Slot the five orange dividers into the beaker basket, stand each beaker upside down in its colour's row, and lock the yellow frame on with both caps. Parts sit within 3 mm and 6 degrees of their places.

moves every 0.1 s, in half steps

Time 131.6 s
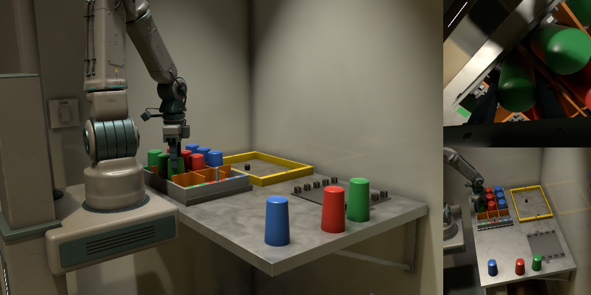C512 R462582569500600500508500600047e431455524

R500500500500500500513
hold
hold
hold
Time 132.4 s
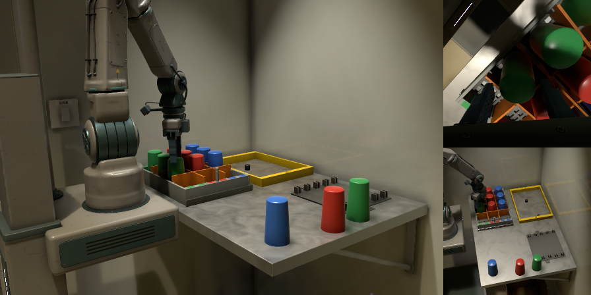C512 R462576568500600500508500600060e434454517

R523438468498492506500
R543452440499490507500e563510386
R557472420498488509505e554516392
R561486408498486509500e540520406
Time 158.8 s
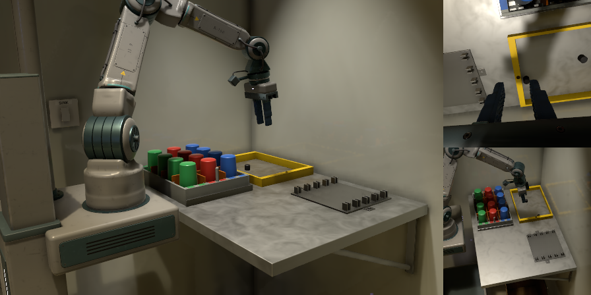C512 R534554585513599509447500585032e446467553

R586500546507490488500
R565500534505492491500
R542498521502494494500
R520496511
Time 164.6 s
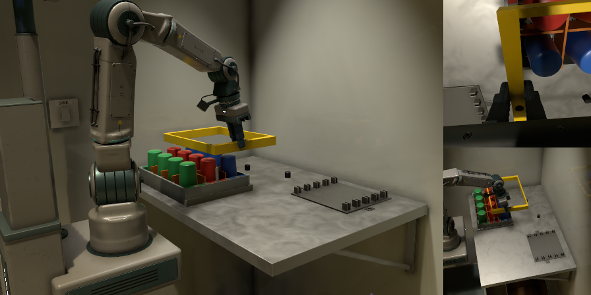C512 R509568565519597512443501582017e441481500

R420498449
R422502447
R428506450
R443516462
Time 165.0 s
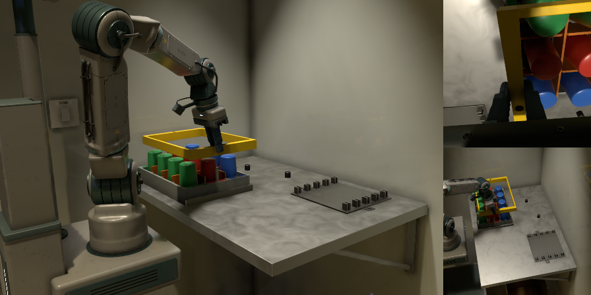C512 R493569554519597513443500582017e440486475

R463526476e497514459
R480534489
R493534497
R497522500
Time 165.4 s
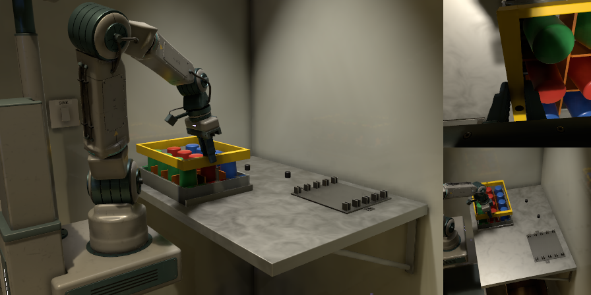C512 R489576551518597513443500582017e439487471

R499508502
hold
hold
R500502500504500501500
R498504499
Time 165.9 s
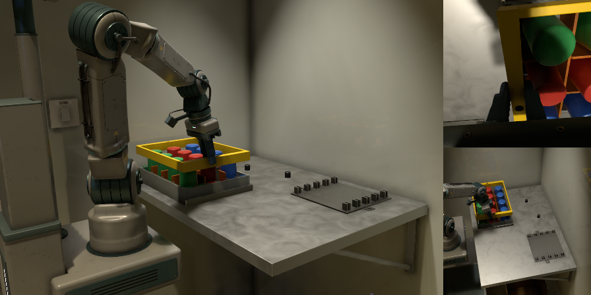C512 R489576552518597513443499582017e439487472

R497506497
R497508500
R499510502
R500510500
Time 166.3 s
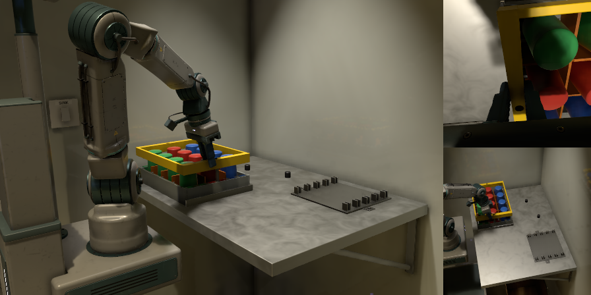C512 R489578552519597514443499582017e439487472

hold
hold
hold
R497510497
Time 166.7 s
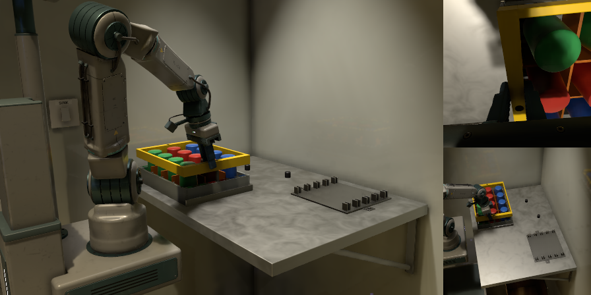C512 R489579551519597514443499582017e439487473

R497520495504498501500
R497522495
R497518495502498501500
R497512500500500500500
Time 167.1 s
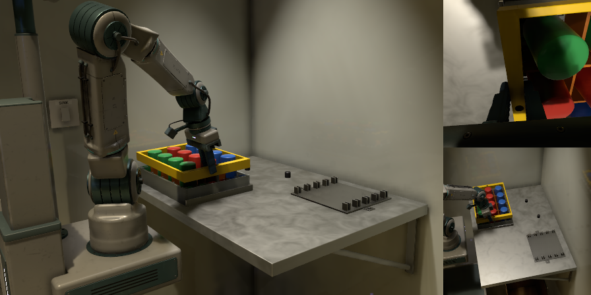C512 R489583551519597516443498582017e439486474

R499506504499502502500
R498504506
R500504503499500504500
R500510500
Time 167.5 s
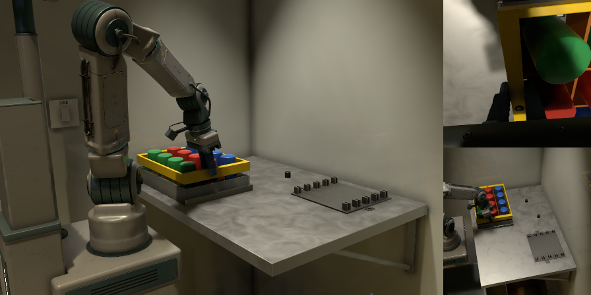C512 R489585552518597514443499582017e439485477

R500514497
R499512494
R500508497
Re506500499
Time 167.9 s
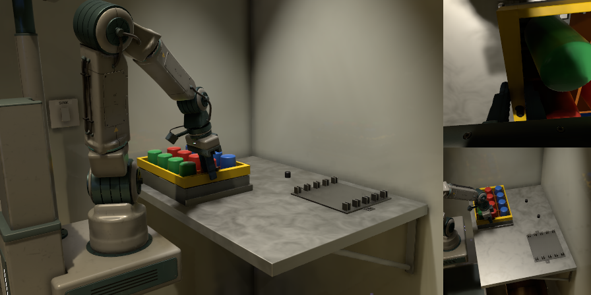C512 R489588551518597514443499582017e439485479

hold
hold
hold
R498500499500500500510
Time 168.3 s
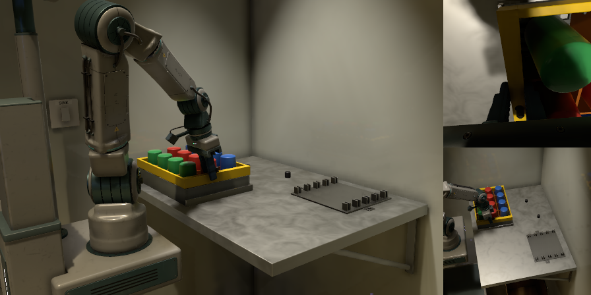C512 R489588551518597513443499582017e440484479

R498500499500500500503
R500488500
R500470500
R500448503e500514464
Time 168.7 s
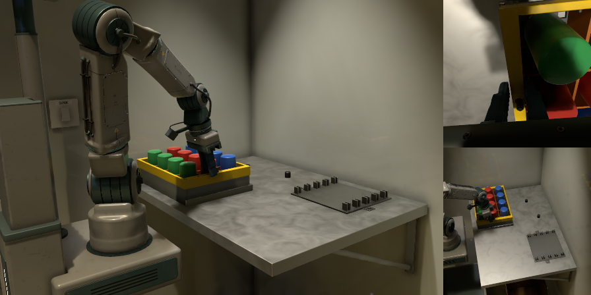C512 R489583551518597513443499582020e439485477

R501428506e501516460
R510424526500496500500e506506489
R523440554500490500500e516490538
R533462583500480500500e523478577
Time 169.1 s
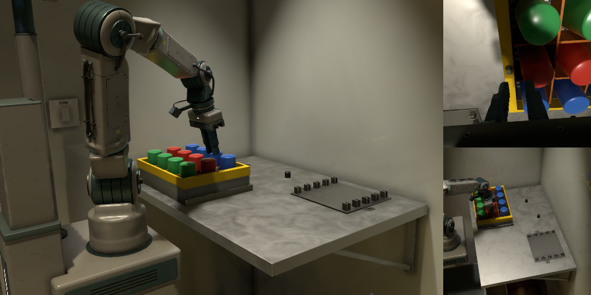C512 R492569559517597514439499579020e441486476

R538480597500470500500e520476600
R541492599501464498516e510478616
R540500601501462498500
R538500597501464498500
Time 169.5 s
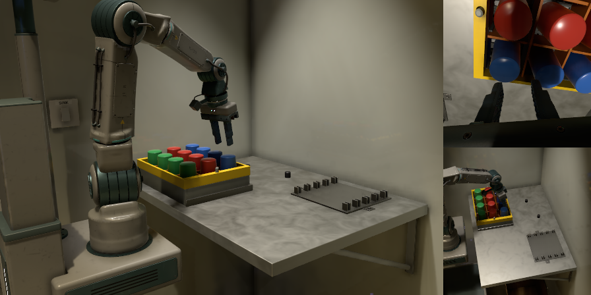C512 R500568580513598518421499561036e442481501

R535498590503466497500e438504670
R535498587504466498500
R540504588504464498500
R540508597504462498500
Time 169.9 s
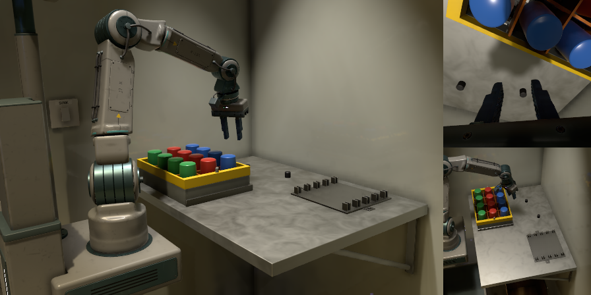C512 R508568600509597523408500538036e434485534

R538514600501462498500
R539520598501464498500
R539534593503468500500
R535546584503474500500e544556579
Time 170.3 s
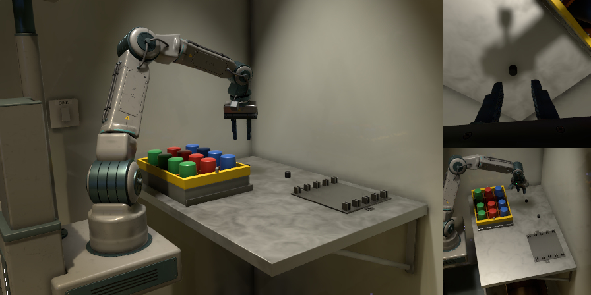C512 R516573620503597525401500514036e442495555

R529566569503484500500e535554569
R520576552
R512566527501500498500
R505546509
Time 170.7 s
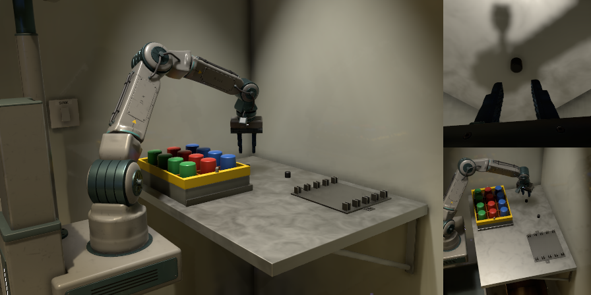C512 R519587630503597525400500509036e449505568

R500522503
R500508500
hold
hold
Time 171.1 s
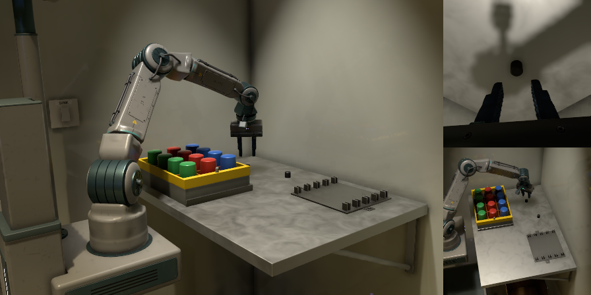C512 R519589630503597526400501509036e449506568

R500510497
R500526497
R500540500
R500548500
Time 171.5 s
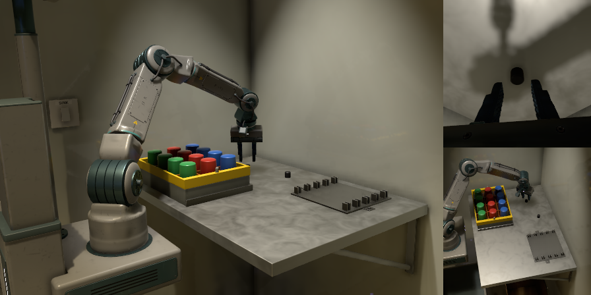C512 R519596630503597526400501509036e450507569

R500544500
R500530500
R500516500
hold
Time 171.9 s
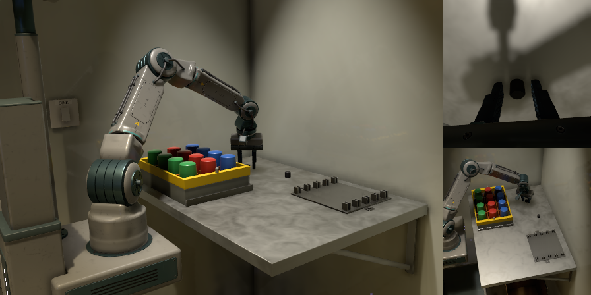C512 R519601630503597526400501509036e451509571

hold
R498498499500502500464
hold
hold
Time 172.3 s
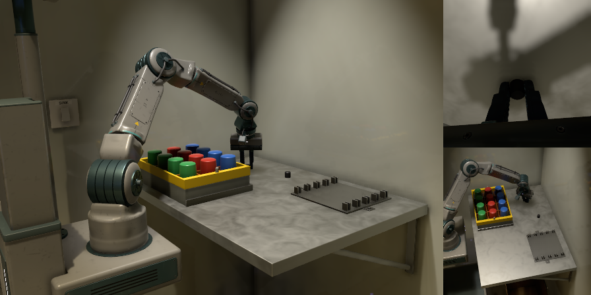C512 R519601630503597526401501510019e451509571

hold
R500496500e495502503
R500482500e493498499
R500462500e492490491
R501432498e489480481
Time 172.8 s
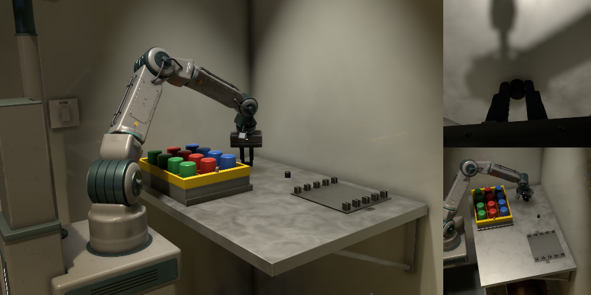C512 R519597630503597526401501510019e450508571

R497410500e486474476
R481400498e477466468
R461404494500498500500e466462460
R433422487500490500500e455456451
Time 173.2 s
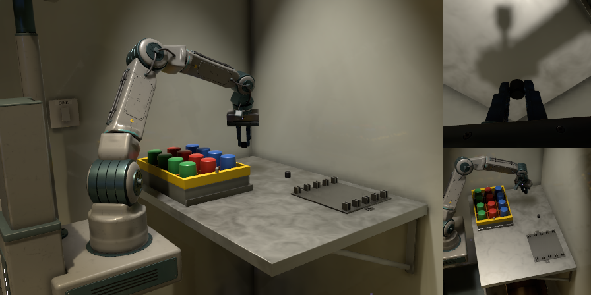C512 R515577629503597526400501510019e445501564

R410442484500480500500
R397464481500472500500
R393480480499468502500
R390492481499468502500
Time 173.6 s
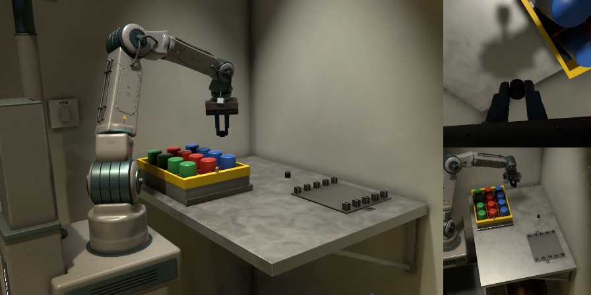C512 R494569626499596526400501491019e435491550

R390496481499466502500
R388498480500466500500e474476440
R390502481500466500500
R394506482500468500500
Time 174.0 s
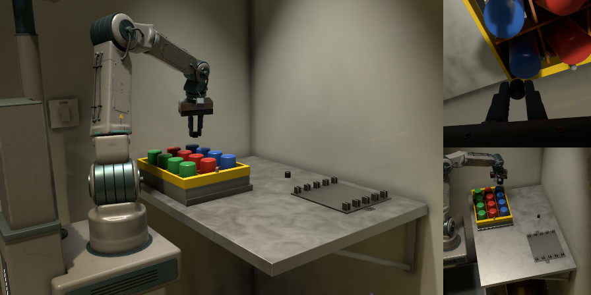C512 R471569621492596525406501467019e430485537

R404508482499470502500
R416518484499474502500
R430528488500476500500
R457534493500482500500
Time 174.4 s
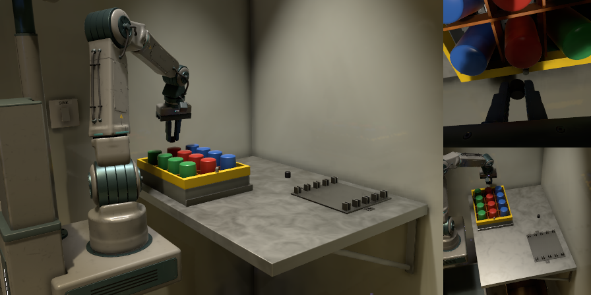C512 R452572618488597523414501448019e429483529

R483534496500488500500
R496524499499492502500
hold
R501500498500500500500
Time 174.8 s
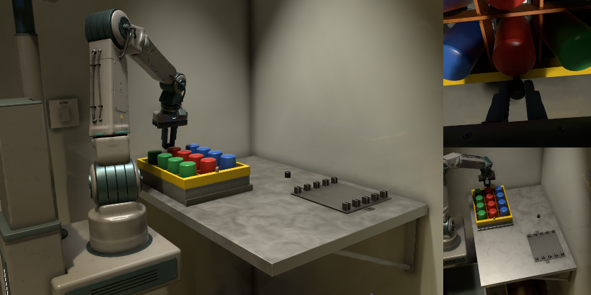C512 R450577618486597521418500443019e429484531

hold
hold
R502504501
R503508500
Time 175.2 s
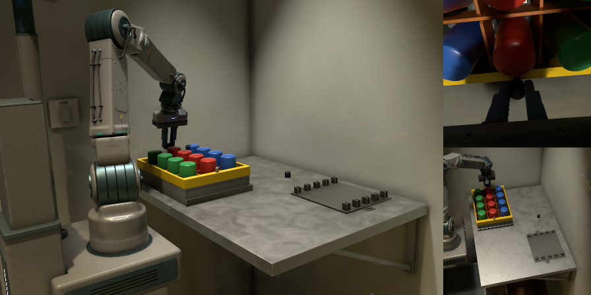C512 R450577617486597522418501443019e429484531

R501510498
R501510498
R500510500
R500510500
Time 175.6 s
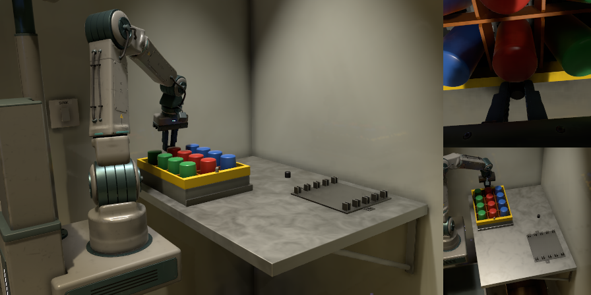C512 R450580617486597521418501443019e428484532

hold
R500502500
hold
hold
R500504500
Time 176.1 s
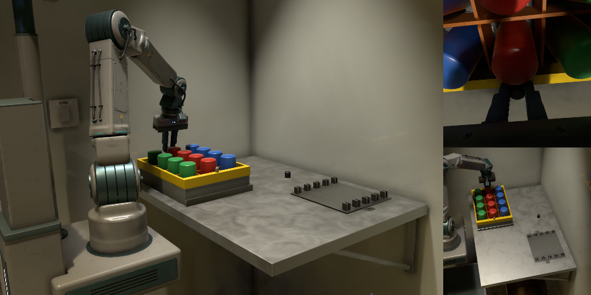C512 R450581617486597521418501443019e428484533

R500510500
R500512500
R500510500
R500512500
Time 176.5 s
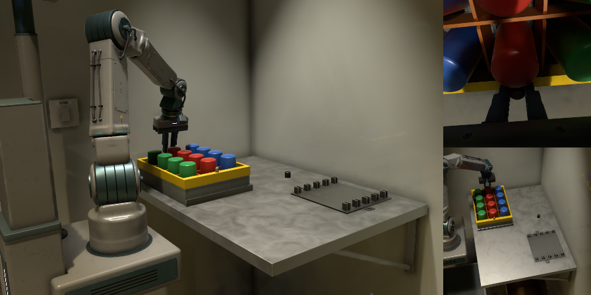C512 R450582617486596522418501443019e428484533

R500514500500500500500
R500516500
hold
hold
R500508500
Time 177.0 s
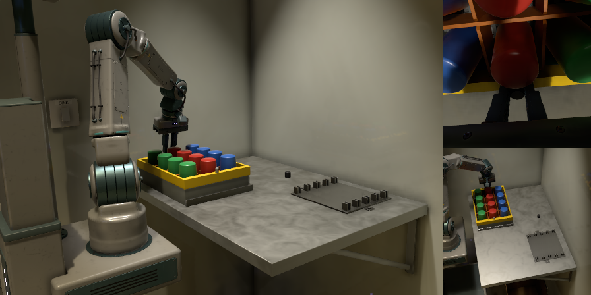C512 R450582617486596523418501443019e428484533

R500504500
R500500500
R500498500
R500496500
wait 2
R500500500
hold
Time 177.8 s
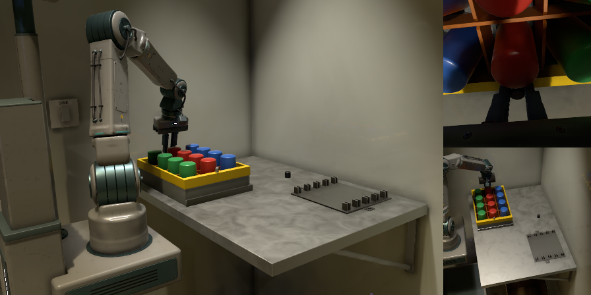C512 R450582617486597522418501443019e428484533

hold
hold
R500500500500500500510
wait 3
R501494498
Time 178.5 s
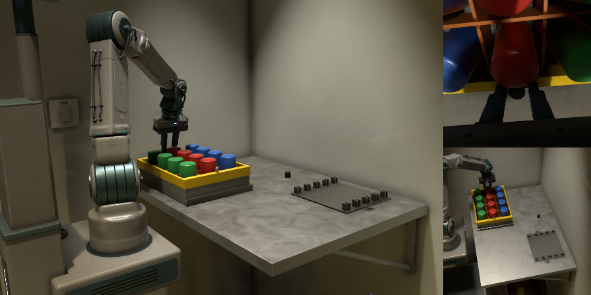C512 R450582617486597522418501443029e428484533

R500476500
R508458499
R527446496497500497500
R550446492495500496500
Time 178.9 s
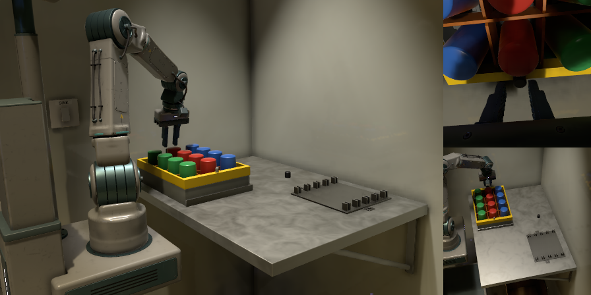C512 R453574617486597521418501443029e430483530

R578460489493500497500
R598478486493500497507
R607492485494500495500
R606498483494500495500
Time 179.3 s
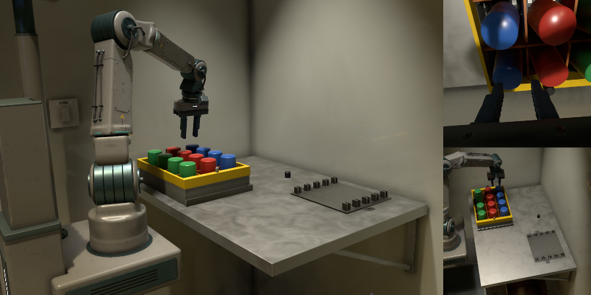C512 R472568614489598516418501443036e433485534

R606500483492500494500e517518552
R608500484492500494500e520522555
R607500485494500495500
R608502484494500495500
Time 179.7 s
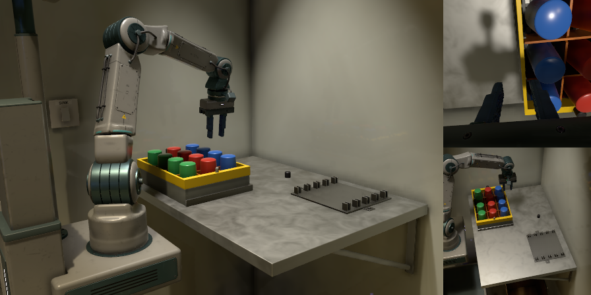C512 R495568611493599511418501443036e438489545

R608502484494500495500
R605502484494500495500
R606504483492500494500
R606510483492500494500e556542548
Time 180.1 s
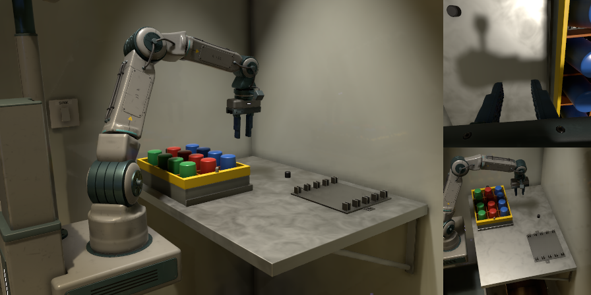C512 R518568607497600506418501443036e449496555

R607518485494500495500
R604524486494502495500
R599534485495502496500
R590548487497500497500
